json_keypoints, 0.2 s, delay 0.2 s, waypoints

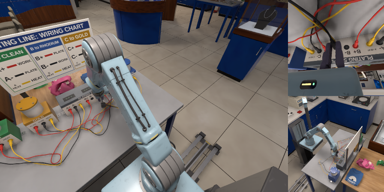R 615 -17 88, 27 0 -96, 0 100 -1, 11. Base. Camera 1 133 713, 52 -45 -72, -65 -76 0
{"arm": {"points": [582.5, -16.4, 203.8, 615.1, -32.3, 88.4, 615.0, -1.6, 88.2]}, "base": [0.0, 0.0, 0.000]}

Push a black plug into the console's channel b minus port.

{"arm": {"points": [608.4, 19.2, 178.9, 641.1, 10.4, 63.3, 640.1, 30.4, 63.3]}, "base": [0.0, 0.5, 0.000]}
